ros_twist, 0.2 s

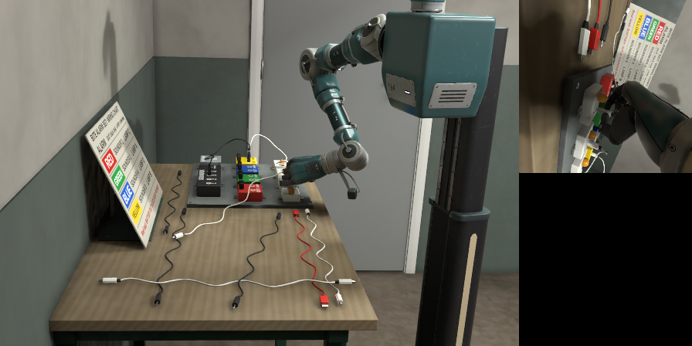R 228 -384 40, 26 -83 -49, 95 31 -1, 0, tips 17 36 106, 18 57 108, 7 45 63, -10 43 57, -22 42 52. Base. Camera 774 1261 591, -26 -92 -29, -97 26 3

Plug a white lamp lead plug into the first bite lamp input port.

twist: {linear: {x: -0.002, y: -0.003, z: -0.022}, angular: {x: 0.00, y: 0.00, z: 0.00}}
gripper: {position: 0.000}
thumb: {thumb_x: 0.000, thumb_y: 0.000, thumb_z: 0.000}
index: {index_x: 0.000, index_y: 0.000, index_z: 0.000}
middle: {middle_x: 0.000, middle_y: 0.000, middle_z: 0.000}
ring: {ring_x: 0.000, ring_y: 0.000, ring_z: 0.000}
little: {little_x: 0.001, little_y: -0.001, little_z: -0.005}
cmd_vel: {linear: {x: 0.000, y: 0.000}, angular: {z: 0.00}}
